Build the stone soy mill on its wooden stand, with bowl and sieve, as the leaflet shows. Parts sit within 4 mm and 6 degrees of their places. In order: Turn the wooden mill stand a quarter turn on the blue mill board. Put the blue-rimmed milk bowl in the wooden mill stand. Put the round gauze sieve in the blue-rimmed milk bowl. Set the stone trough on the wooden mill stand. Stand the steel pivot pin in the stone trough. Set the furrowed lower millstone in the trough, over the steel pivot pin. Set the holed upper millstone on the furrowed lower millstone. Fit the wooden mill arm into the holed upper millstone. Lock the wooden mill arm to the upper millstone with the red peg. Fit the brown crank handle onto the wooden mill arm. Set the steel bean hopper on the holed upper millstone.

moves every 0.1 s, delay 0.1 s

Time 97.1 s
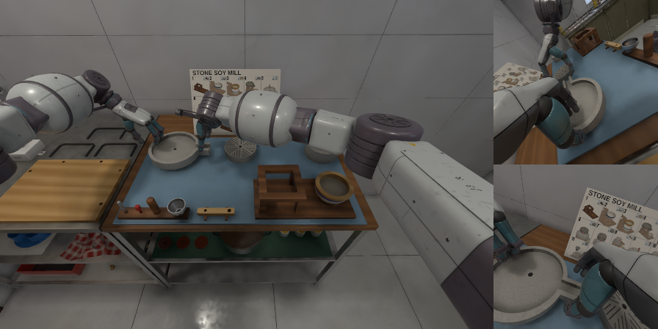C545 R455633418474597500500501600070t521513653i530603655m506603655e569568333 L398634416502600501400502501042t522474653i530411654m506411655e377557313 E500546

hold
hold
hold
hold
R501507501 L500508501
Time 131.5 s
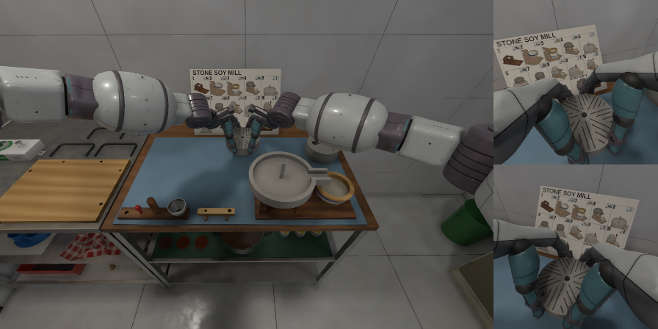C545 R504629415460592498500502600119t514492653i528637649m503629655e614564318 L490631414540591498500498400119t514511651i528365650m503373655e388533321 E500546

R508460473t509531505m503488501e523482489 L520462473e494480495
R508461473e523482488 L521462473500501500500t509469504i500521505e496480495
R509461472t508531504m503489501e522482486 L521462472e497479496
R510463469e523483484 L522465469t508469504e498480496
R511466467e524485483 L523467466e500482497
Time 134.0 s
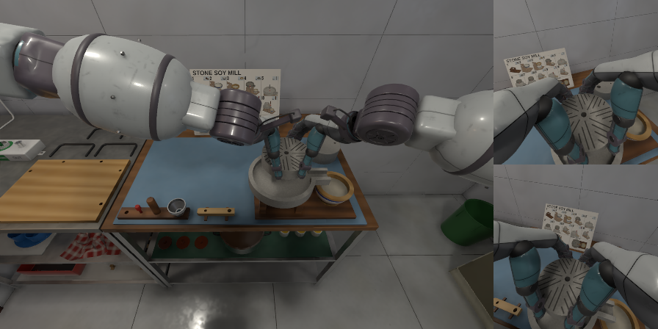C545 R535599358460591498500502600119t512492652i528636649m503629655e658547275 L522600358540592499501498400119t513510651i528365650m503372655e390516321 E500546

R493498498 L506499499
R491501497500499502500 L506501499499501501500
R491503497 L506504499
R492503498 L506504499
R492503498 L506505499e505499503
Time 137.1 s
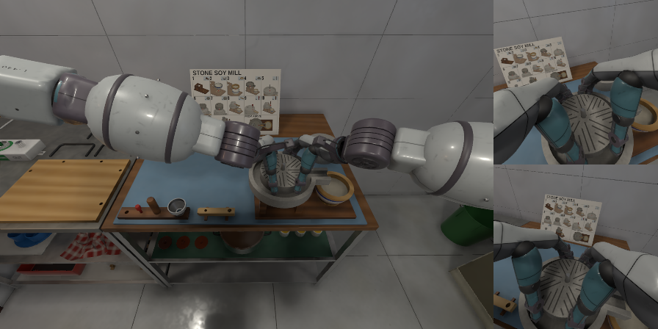C545 R535616360458591497499502600119t510489651i527638647m502631654e657553276 L522617359539592498499498400119t511516650i527363649m503371655e392528324 E500546

R500495501t511490496i502503498m504508496 L500495501t510508497i502496497m503492496
R500495501t508494498i502500500m504506497 L500494502t510505498i502498500m503492497
R500493500i501499501m502500500 L499494501t504500500i501501501m502495498
R500489500t501501500i501498502m500498502 L500490500i501502502m501499500
R502478501m500497502 L500479500t499498501i500503502m500502501e499484497
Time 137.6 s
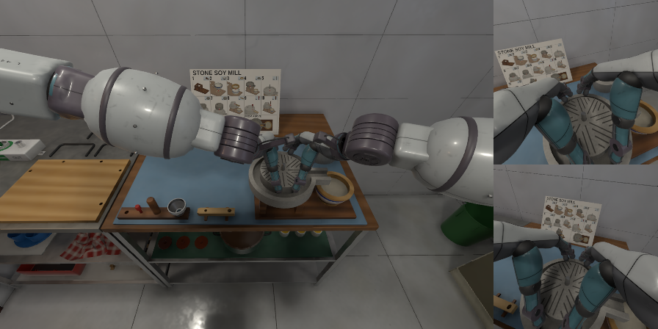C545 R535613360458591497499502600119t520479648i529643645m506639649e657552276 L522614359539592498499498400119t522522648i529357646m506361650e392525323 E500546

R506469505i500498502 L503470503i500503501m499503501e501477497
R517476517501499501500i500497502m500499500 L512471514501499499500t500499500i500503502e511482502
R529493529i500497502 L523483526501498499500i500503502e522493510
R537505539501499502500i500497502e505496492 L531495537501498498500i500503502e532501514
R539511542501499502500i500497502 L535505542501498498500e534508516
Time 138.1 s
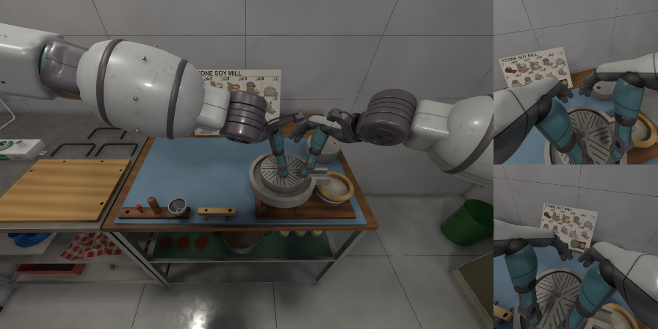C545 R542603367458591498498501600119t521481649i530639648m506636651e660548274 L527602365540591499501499400119t521520649i530362649m506363651e397518325 E500546

R539513542501499502500 L535508543502497498500e536511516
R537515539501499502500 L534510541502497498500e538515516
R536516538502499502500 L534514538502497497500e539520515
R536515538502499502500 L534518538502497497500e538522513
R536512538502500502500 L533521538503497498500e539523511
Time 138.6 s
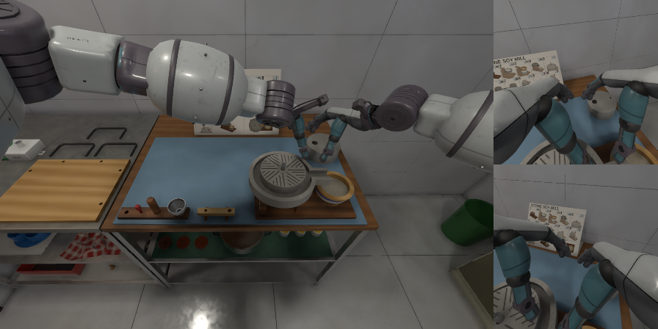C545 R561610387455589498495500600119t521481649i530636650m506636651e659548273 L544607386543590502505500400119t521520649i529364650m505363651e415523332 E500546

R535511537502500501500 L533523538503497498500e538525509
R534516537502499501500 L533523536502497497500e540526508
R533525536502499502500 L531525535502497498500e541527506
R534527536 L531525536503497498500e542527504
R534522536502500501500 L531524535503498498500e543528502
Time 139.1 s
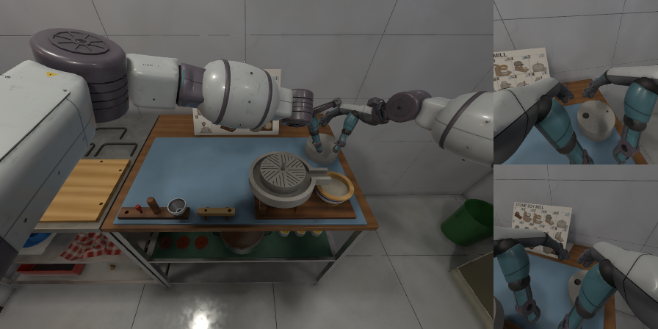C545 R579619407452588499493498600119t521481649i530636650m506636651e655553279 L562619406546589506509502400119t521520649i529364650m505363651e437536337 E500546

R528523529502500501500 L525527527502498498500e537527500
R520524521 L517527519e528525498
R510522511501500500500 L509524509e517520498
R502517503 L503518503e507514498
R499512499 L500512499501499499500e502509499
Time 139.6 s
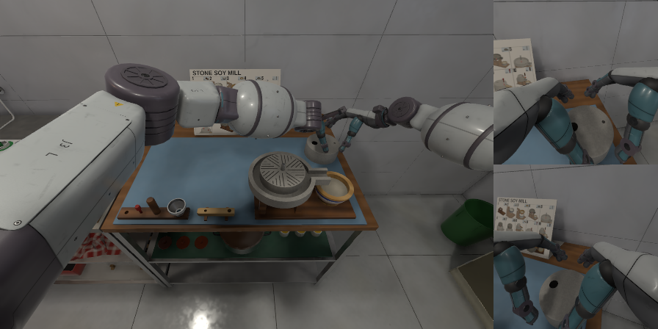C545 R592631420450587500492496600119t521481649i530636650m506636651e648562286 L573632419548587508512503401119t521520649i529364650m505363651e454548337 E500546

R500506499 L500506499
R500502500 L500503500
hold
R500501500 L500501500
L500500500
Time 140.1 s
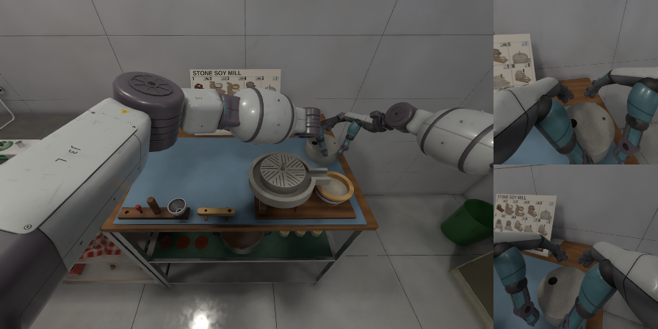C545 R592635421451587500493496600119t521481649i530636650m506636651e648564287 L574635419548587510512504401119t521520649i529364650m505363651e454551337 E500546

hold
hold
Rt501496498i500504498m500504498 Lt500504498i500496498m500496498
Rt500492496i500507495m500507495 Lt498507495i500493495m500493495
Rt501489494i500510493m500510493 Lt501511494i500490493m500490493
Rt503490494i500509493m500509493 Lt502509495i500492494m500492494
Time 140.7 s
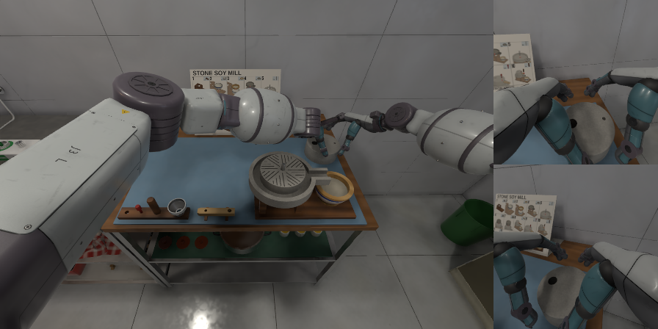C545 R592635420451587500493496600119t521475646i530641647m506641648e648564287 L574635419548587510513504401119t520525646i530359647m505358647e454551337 E500546

Rt501494496 Lt499506496
Rt499498498i500502498 Lt499502498
Li500499499
hold
R499504500 L501504500
R497510499 L503510501
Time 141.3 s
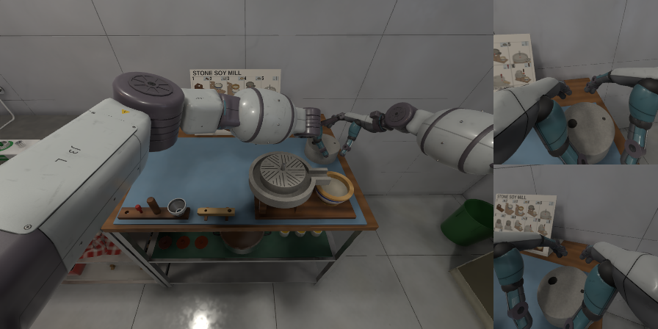C545 R592635420451587500493496600119t522468641i530648641m506649642e648564287 L574635419549587510513504401119t521532641i530352642m505352643e454551337 E500546

R496516499 L504516501
R497519499 L504519501
R498518500 L502519501501500500500
R499517500 L501517501e506509498
R500512500 L500512500e504505499
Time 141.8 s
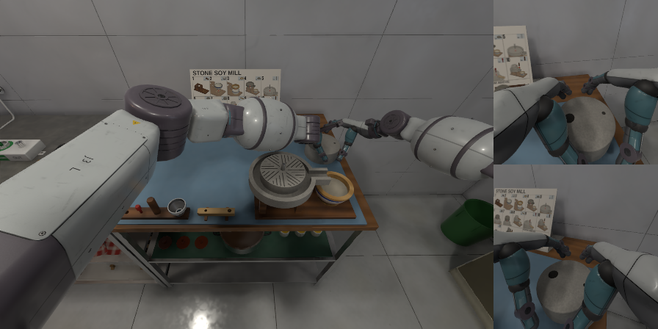C545 R590642420451587500492496600119t522468641i530648641m506649642e646568287 L575643419548587510512504401119t521532641i530352641m505352643e457557336 E500546

L500505500
hold
hold
hold
Rt500504502i500498502m500497503 Lt500497502i500503503m500504503
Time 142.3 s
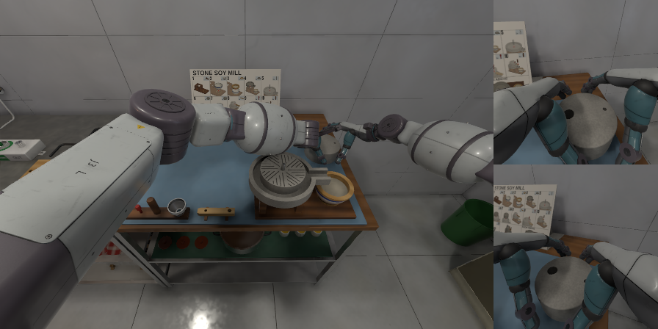C545 R591645420451587500492496600119t522468641i530648641m506649642e646569288 L575646419549587510512505401119t521532641i530352641m505352643e458558336 E500546

R500501500t500505503i500496503m500495504 Lt500495503i500504504m500505504
Ri500496504m500495504 Li500505504m500505504
Ri500495504m500494504 Li500507505m500505504
Ri500495504m500495504 Li500507504m500506503
Rt500501500i500493504m500495503 Lt501499501i500507504m500506504
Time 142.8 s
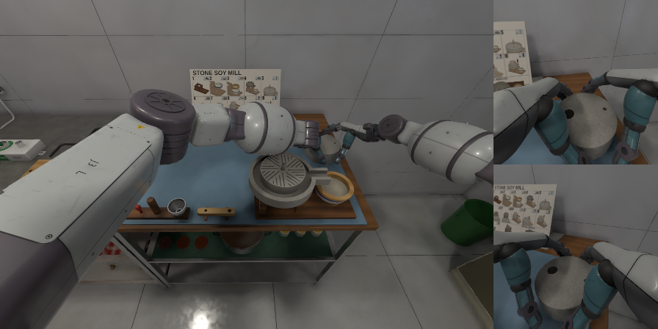C545 R591645420451587500492496600119t521473644i530642646m506642648e646569288 L575646419549587510512505401119t521527644i530359647m505358648e458558335 E500546

Rt500502501i500498500m500494503 Lt500497502i500507504m500505503
Rt500503502i500499500m500494503 Lt500496502i500501500m500505503
Rt500504502m500495503 Lt500496502i500500499m500505503
Rt500503503i500501500m500496503 Lt500496503m500505503
Rt500504502m500495502 Lt500496503m500505502
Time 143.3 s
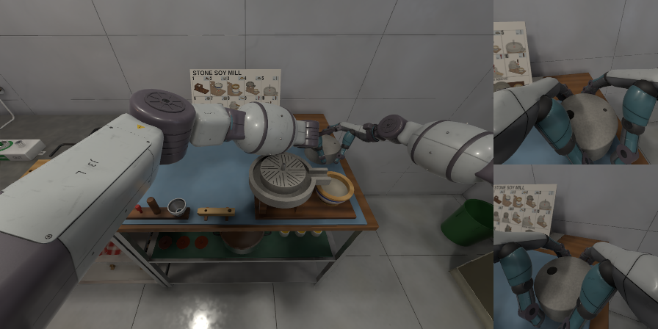C545 R590645420451587500493496600119t521477646i530641647m506634653e646569288 L575646419549587510512505401119t521522647i530363649m506367653e458558335 E500546

Rt500504503m500495502 Lt500495503i500498500m500506501
Rt500506503m500495501 Lt500494503i500498499m500505500
Rm500501500 Lt500498501m500505500
Rt500505503m500501500 Lt501488503i500508503m500503501
Rt500504502 Lt501475505i500515505m501508501
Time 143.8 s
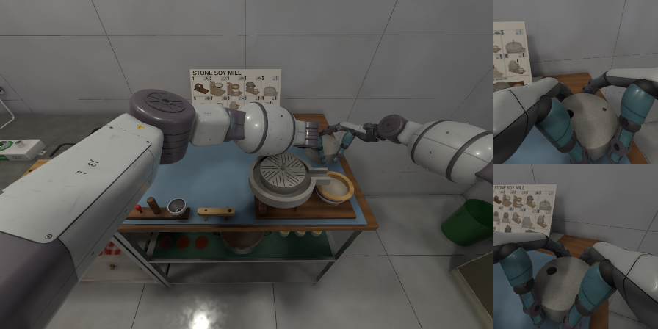C545 R591645420451587500493496600119t521483651i530641647m506631654e646569288 L575646419549587510512505401119t521519650i530361648m505372654e458558336 E500546

Rt500506502 Lt501465505i500521506m501512501
Rt501514504i500492503m500495501 Lm501513501
Rt501525505i500483505m500489501 Li499519505m500514501
Rt501534505i500477507m500484502
Rm500485501
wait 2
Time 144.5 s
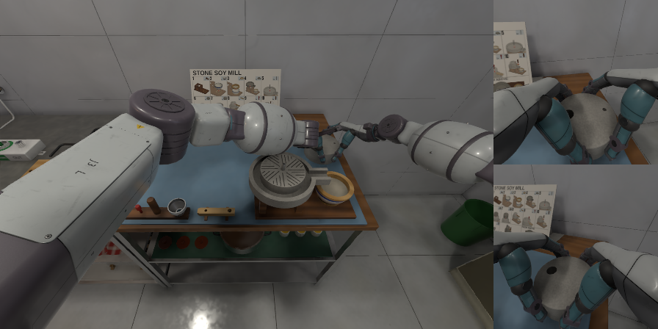C545 R591645420451587500493495600119t521491653i530638648m505629655e646569288 L575646419549587510512505401119t520514651i529365650m505373655e458558336 E500546

Rt501529504i500479506
hold
R497500500 L503501501
R494500499 L506501502e506506498
R492500499 L508500501e505509498
R492499499 L507499501e504510498
R493497499 L506497500t504469504m502513501e503506499
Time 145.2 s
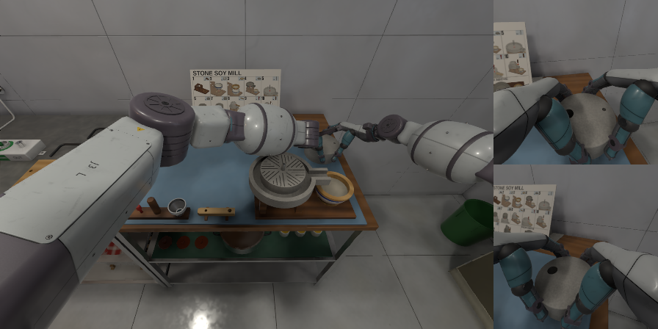C545 R591645420451587501493496600119t518492653i528639648m504630654e646569288 L576646419549587510513505401119t518512651i528364649m504372655e458560335 E500546

R493494499 L506494500e504501499
R493491498 L506492500
R493488498t504530504i501479506m502487501 L505489500
R493487498 L505487499
R493487498 L504487499
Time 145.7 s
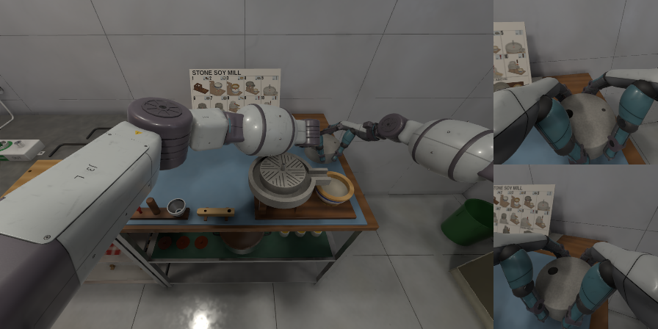C545 R590644419450587500494496600119t516492653i527639648m503630654e646568286 L576645418549587510513504401119t516512651i527364649m504371655e456561334 E500546

R493489498 L504489499
hold
R493493498
hold
hold
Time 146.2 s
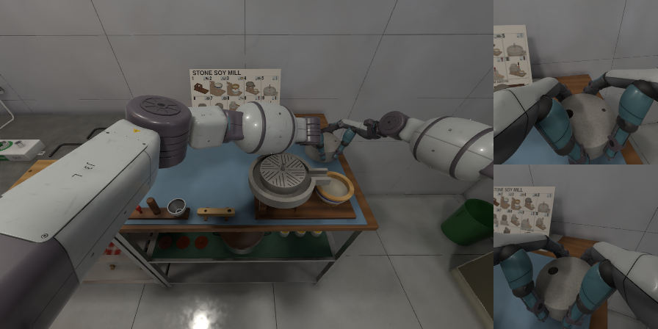C545 R590643420451587500494497600119t516493653i527639648m502631654e646567287 L576643419549587510513505401119t516512651i527364649m504371655e456560334 E500546

R491485497 L505485498
R489476496 L505476497
R486466492e508482496 L501466493e494477504
R481462485 L496463486e486473505
R475460479 L490461479
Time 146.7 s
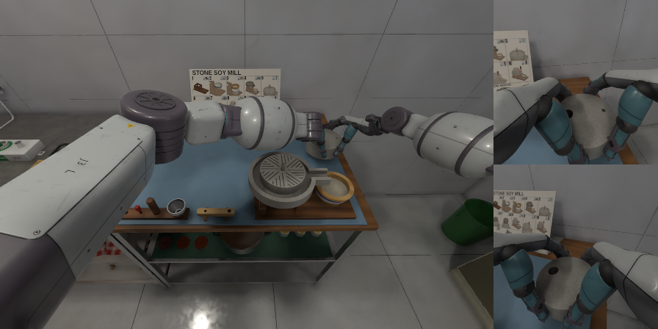C545 R589637419450587500495497600119t515493653i526639647m502631654e648564285 L575637418549587511513505401119t515512651i527364649m503371655e454556335 E500546

R471462474 L485463475
R469463472 L483464473e471475502
R469463472501497500500 L483464472500501501500e473473501
R469463472501496500500 L483464472e473474499
R470464471 L484465472499501501500e475476498
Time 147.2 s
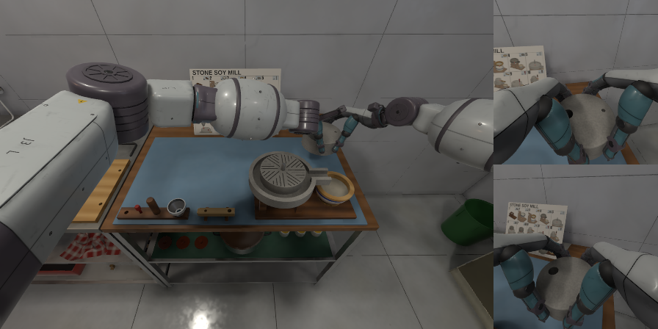C545 R579621407450587500494496600119t514493653i526639647m502631654e655554278 L565621407549587512514505401119t514511651i527364649m503371655e438545336 E500546

R469464471 L483465472e475476497
R469464471 L483465472500501501500e476476496
R468465471502497500500 L482466472e476476495
R469466470 L482467471e476477494
R467470468501497500500 L480472469499501501500e475480493
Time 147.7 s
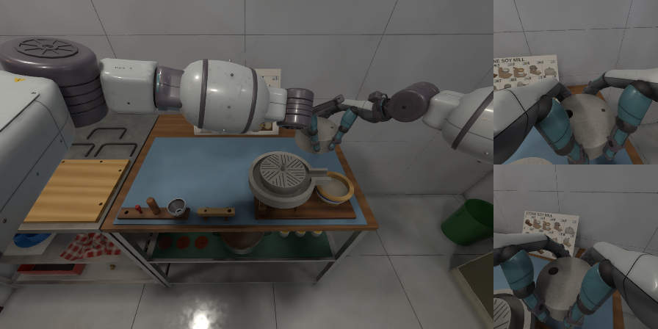C545 R567606394450587500493496600119t514493653i526639647m502631654e659548272 L554606393548587512515506401119t514511651i527364649m503371655e422535334 E500546

R466472467 L479474469e475481492
R465476466501496500500 L478477468500500501500e474482491
R464479465 L477480467e476486491
R464480465 L477482466e475487490
R464483464 L476484466e473488488
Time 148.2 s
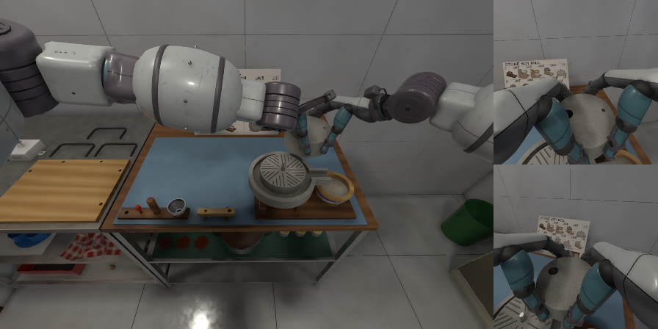C545 R554596379450587500492496600119t514493653i526639647m502631654e662544268 L540596377548587513517506402119t514511651i527364649m503371655e406528329 E500546

R464483464502497499500 L476484466500501501500e476489488
R464486464 L476487466e475490487
R467493465501497500500 L478495467e480496489
R471494472 L483495474500501501500e482495490
R480503481501497500500 L491504483e493500496
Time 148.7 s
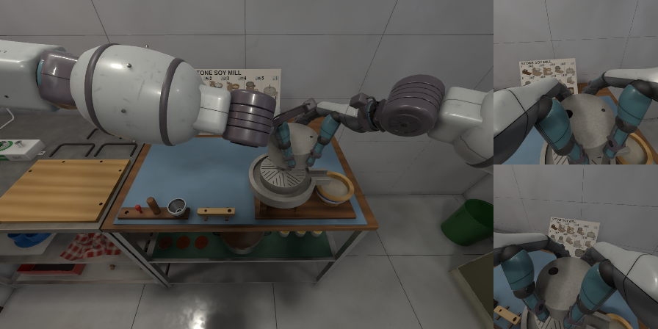C545 R539591362450587500491495599119t514493653i526639647m502631654e662544267 L526592361548587514517506402119t514511651i527364649m503371655e392525322 E500546

R488502492 L500503494
R493504495 L505505498499501501500
R494498497 L506499500
L505496499
L504496498
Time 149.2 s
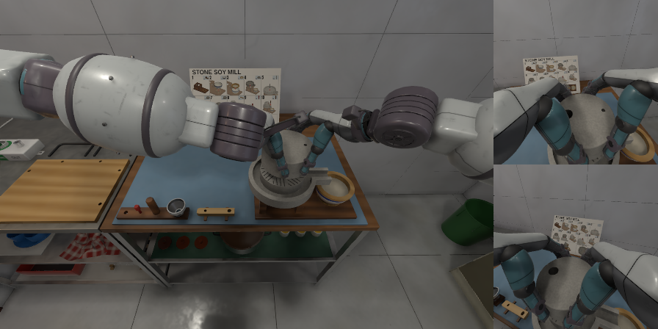C545 R535594358450587499491496599119t514493653i526639647m502631654e662545267 L522595356548587514518506402119t514511651i527364649m503371655e388527320 E500546

R493494496
hold
hold
hold
R492497497 L506498499
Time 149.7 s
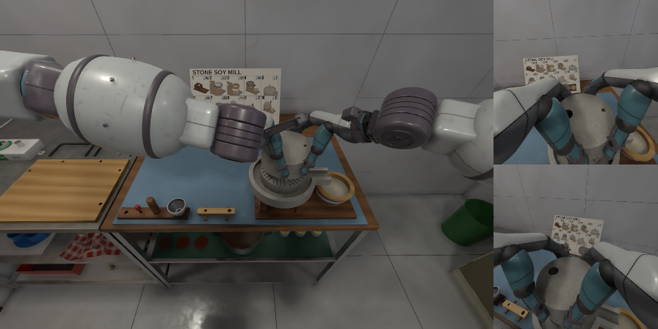C545 R535595358450587499491496599119t514493653i526639647m502631654e662545268 L522595356548587514518506402119t514511651i527364649m503371655e388527321 E500546

R491499497502497501500 L506500499500501501500
R491501497 L506502499
R492501497 L507502499
R492502496 L507503499
R492503496 L506504499e507499503
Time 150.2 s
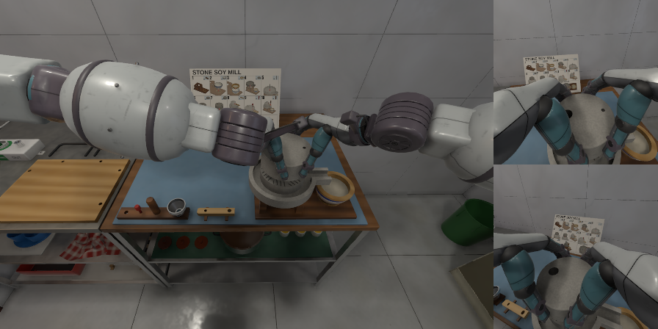C545 R535597358449586499490496599119t513493653i526639647m502631654e662547268 L522598356547587514518506402119t513511651i527363649m502371655e389529321 E500546

R491506497 L506507500
R492510497 L506511500
R492515498 L506516500
R492518499 L507519502
R492519499 L508519503
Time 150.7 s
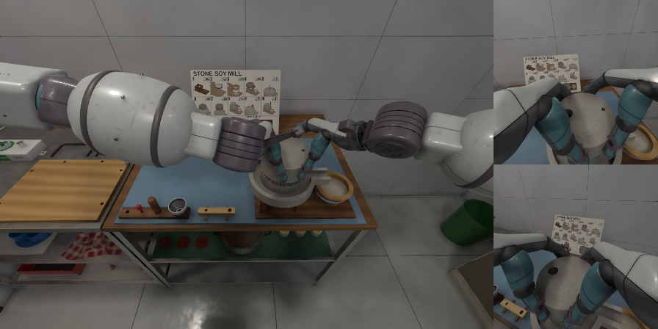C545 R535600360449586501490493599119t514493653i527640647m503631654e662549269 L522601358547587516518508402119t515510651i528362648m504370654e389532324 E500546

R491519500 L509519503
R491518500 L509519504
hold
hold
R491509500 L509509503e507498504
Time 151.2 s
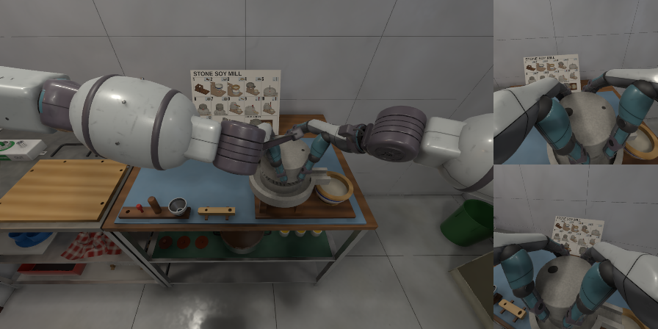C545 R535601360449586503490491599119t515493653i528640647m504631653e662549269 L522602358547587516518508402119t517510652i529361648m504370654e389533324 E500546

R491502500 L509502503e509493504
R491495500e496493509 L509495503e507490503
R492488499 L508489502
R491484498 L507484501
R491481496 L506482499
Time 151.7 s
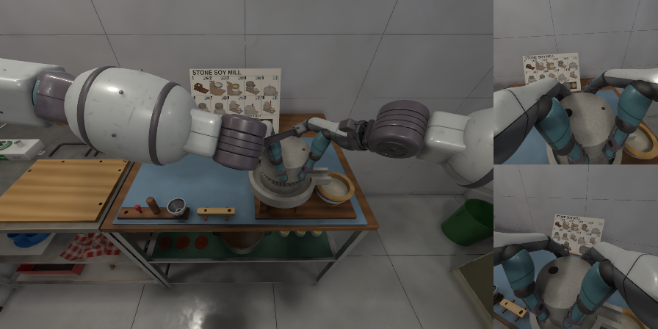C545 R535599358449586500490494599119t514492653i526639647m502631654e662547267 L522600356547587514518506402119t514511651i527363648m503371654e389529322 E500546

R492483494 L506484498
R492488495 L506489498
hold
hold
hold
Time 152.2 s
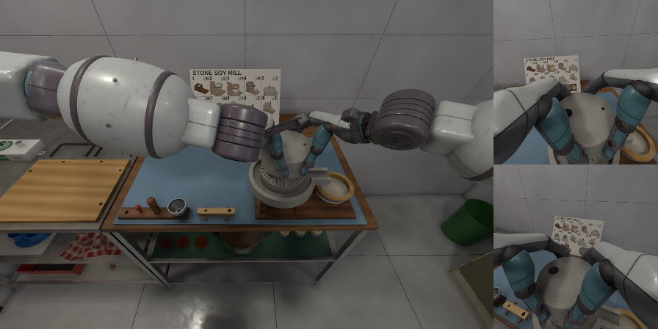C545 R535595358449586500490495599119t513493653i526639647m502631654e662546268 L522596357547587514518506402119t514511651i526363648m502371654e389527322 E500546

R492495496 L506496499
hold
hold
R492497496 L507498498501502501500
R491500495502498500500 L507501498502502502500
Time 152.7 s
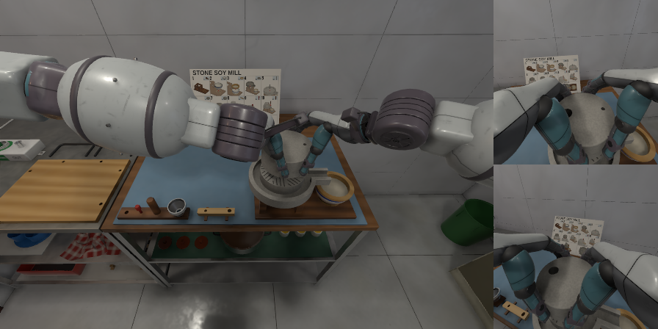C545 R535595358449586499490495599119t513493653i526639647m502631654e662546268 L522596357547587514518505402119t514511651i526363648m502371654e389528321 E500546

R491502495503498501500 L507502498
R492501495 L506501498502502502500e508497504
R492500495 L506501498e508497504
R492501495 L507502498e508499504
R492503496 L507504498e507502504
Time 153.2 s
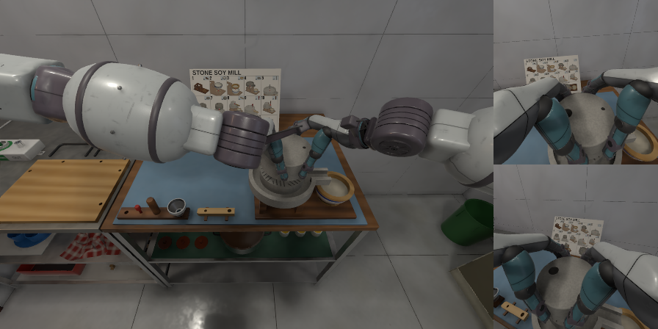C545 R535598358448585501491493599119t512493652i526639647m501631654e662547267 L522598356545588515518508402119t513511651i526362648m502371654e390528322 E500546

R492503497 L506505499e506502503
R491507497 L506508499e505505503
R491511497 L507512500e507507504
R492515497 L507516500e507509505
R492519498 L507519501e508509505
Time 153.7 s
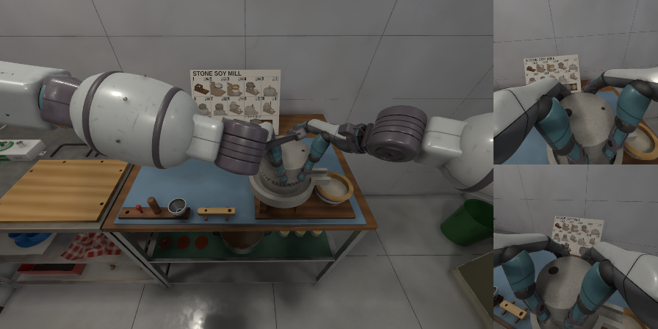C545 R535601359448585502491491599119t513493653i527640647m502631654e662549268 L522601357546587517518509402119t514511651i527362648m503371654e390531324 E500546

R491519499 L508520502
R491520500 L509520503
hold
hold
hold
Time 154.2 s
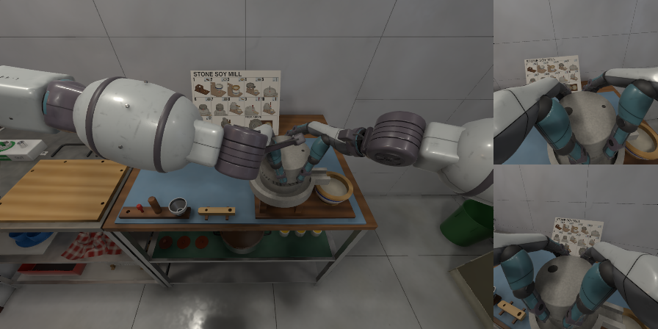C545 R535602360448585504490489599119t516493653i529641647m504631654e663550268 L522603358545587518518511402119t517511652i529360647m504370654e391533325 E500546

R490509500 L509509503
R490502500 L509502503
R491495500 L509496503e506492503
R491488498 L508489502e506487502
R491484497 L508485500e504487501
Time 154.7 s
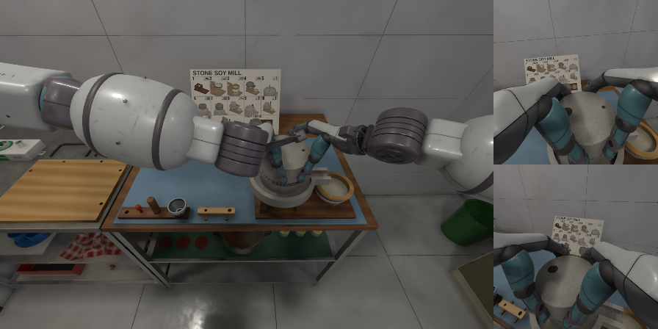C545 R535601358448585502491491599119t514492653i527640647m503630654e662549267 L522601356545588517518509402119t515511651i527361648m503371654e390531323 E500546

R491481496 L507482499e503487500
R491485495 L506486497e504490501
R491490495 L507491497e506493503
L507494499
hold
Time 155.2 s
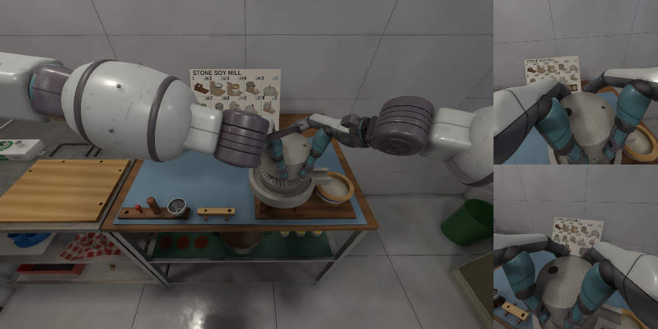C545 R535596358448585501491493599119t512492652i526639647m502631654e662547267 L522597356545588516518508402119t514511651i526362648m502371655e390527322 E500546

R492495497
hold
hold
R492497496502497500500 L507498498
R492500496 L507500499
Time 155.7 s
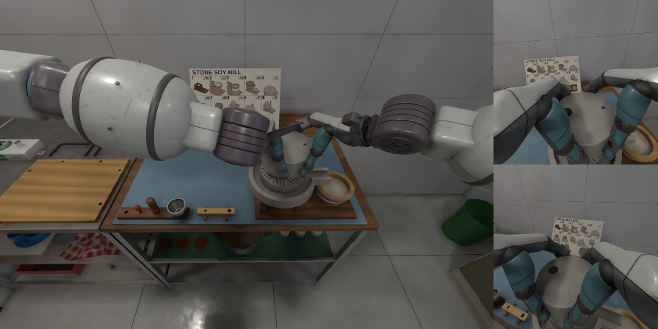C545 R535596358448585501491493599119t512492652i526639647m502631654e662547267 L522596356546588516518508402119t514512651i526362648m502371655e390527322 E500546

R492502497502498500500 L507502499501502502500
R491502497 L507502499
R492502496 L507502499
R492502496 L506503499
R491502496e498499505 L506503499
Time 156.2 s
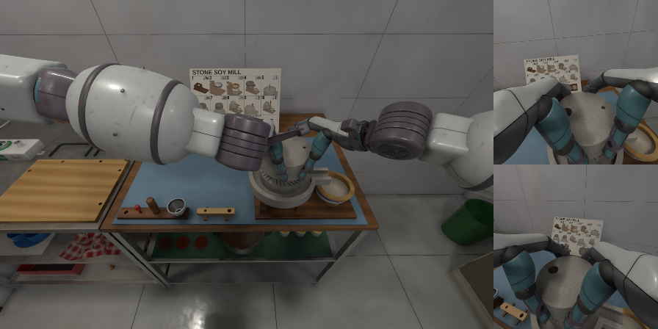C545 R535599358447585502491492599119t512492652i526639647m502631654e662548266 L522599356545588516518509402119t513511651i526362648m502371655e391529322 E500546

R491504497501497500500 L506504499
R492506497 L507507499
R492512497 L507513499e508505505
R491516497 L507517500e509506505
R491519498 L507520501
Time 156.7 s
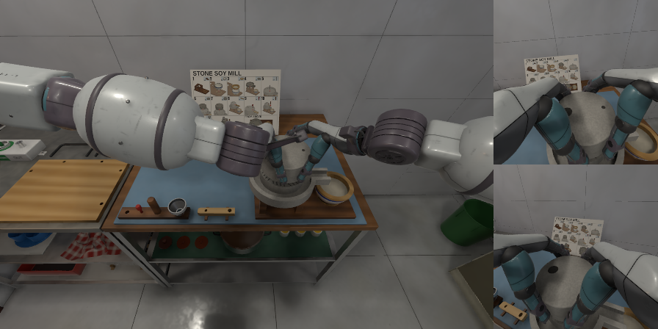C545 R535602359447585503491490599119t513492653i527640647m502631654e662549267 L522602357545588518518510402119t515511651i527361648m503371654e391531324 E500546

R491521499 L508521502
L509521503497502501500
L509520504
R490518501
hold
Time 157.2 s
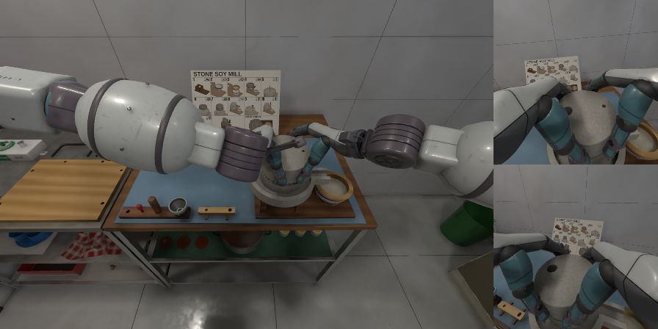C545 R536603360447584505491488599119t516492653i528640647m504631654e663550268 L522603358545587520518513402119t516511651i529360647m504371654e391533325 E500546

hold
hold
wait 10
R490511500 L509512503
R490504500 L509505503
R491497500 L510498503e506491503
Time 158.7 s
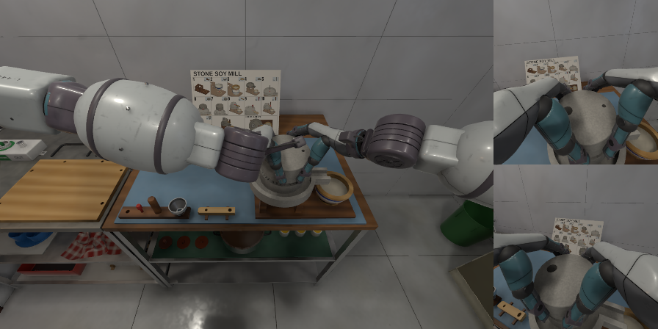C545 R535603359447585505491489599119t516492653i528640647m504631654e663550268 L522603358545587519518513402119t516511651i529359647m504371654e391532325 E500546

R491490499 L509492502e505487502
R491485498 L508487501e506487502
R491483496 L507484499e503488501
R491486494 L506487497
R491489495 L507490498
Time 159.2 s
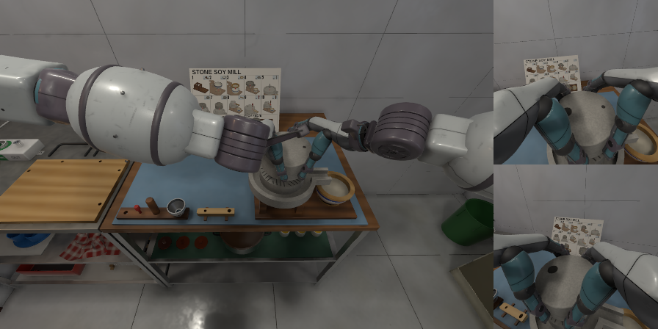C545 R535599358447585502491492599119t513492652i526639647m502631654e662548266 L522599356545588516518509402119t514511651i527361647m502371655e390528322 E500546

hold
R491496497 L507497500
hold
hold
hold
